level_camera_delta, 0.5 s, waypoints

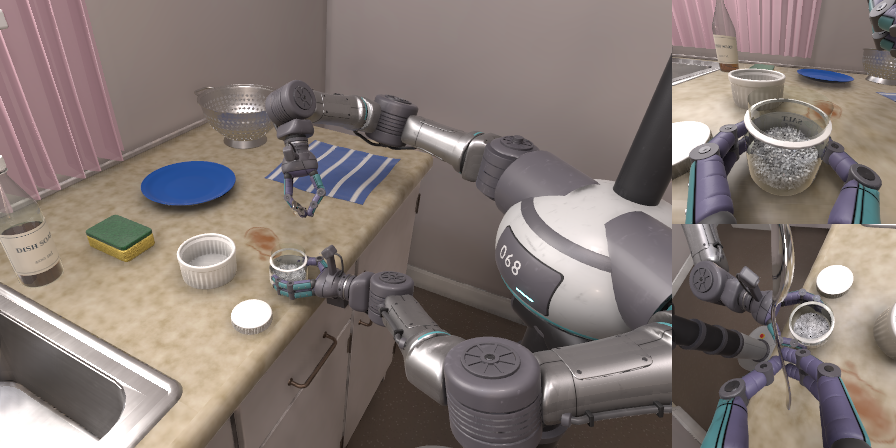R -33 383 597, 17 80 -58, -98 20 -2, 0, tips 0 -6 95, 8 2 95, -8 4 95. L -57 460 542, -86 15 48, 49 0 87, 51, tips 0 32 95, 8 -30 96, -8 -30 96. Camera 485, 2 56 83, 100 -4 0

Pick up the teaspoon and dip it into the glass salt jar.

R507491490495541456500t500510496i500491495m500493497 L500500500500500500485t500461485i500533491m500533491
